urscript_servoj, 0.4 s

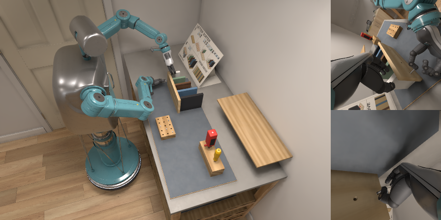R joints 58 -6 -94 77 -5 -52 -50, 509 175 65, 99 11 -9, -14 70 -70, 5, tips 18 33 106, 18 62 108, 7 44 74. L joints 105 44 -113 90 121 -38 -66, 556 162 162, 31 1 -95, -1 100 1, 36, tips 15 -22 124, 21 -72 125, 4 -73 125. Torso joints 326. Base. Camera 198 -1000 1219, 16 61 -78, 97 -26 0
servoj([1.0128, -0.1010, -1.6349, 1.3442, -0.0952, -0.9138, -0.8773]) # right
rq_move(242) # right
set_thumb([0.018, 0.033, 0.106]) # right
set_index([0.018, 0.062, 0.108]) # right
set_middle([0.007, 0.044, 0.074]) # right
servoj([1.8325, 0.7619, -1.9697, 1.5663, 2.1063, -0.6593, -1.1577]) # left
rq_move(160) # left
set_thumb([0.015, -0.022, 0.124]) # left
set_index([0.021, -0.072, 0.125]) # left
set_middle([0.004, -0.073, 0.125]) # left
set_torso([0.326])
set_base([0.000, 0.000, 0.0000])

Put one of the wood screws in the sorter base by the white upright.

servoj([0.9942, -0.0920, -1.6427, 1.3966, -0.1159, -0.9592, -0.8715]) # right
set_thumb([0.018, 0.032, 0.106]) # right
set_index([0.018, 0.061, 0.107]) # right
set_middle([0.007, 0.043, 0.074]) # right
rq_move(159) # left
set_index([0.021, -0.073, 0.125]) # left
